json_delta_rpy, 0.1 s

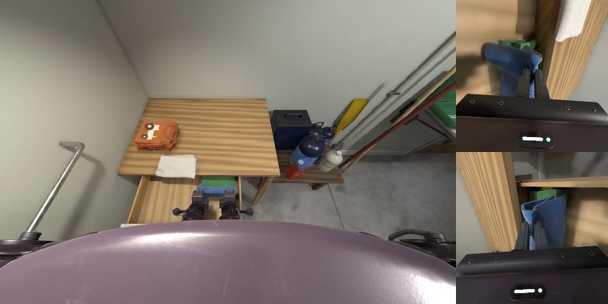R 359 -7 465, 76 -1 -65, -65 0 -76, 8. L 359 134 464, 76 -1 -65, 65 0 76, 7. Base. Head 0 58. Camera 121 1 1235, 53 0 -85, 0 -100 0

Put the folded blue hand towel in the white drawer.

{"right": {"position": {"x": 1.9, "y": -0.4, "z": -7.2}, "grip": 0.00}, "left": {"position": {"x": 1.8, "y": -0.1, "z": -6.3}, "grip": 0.00}}
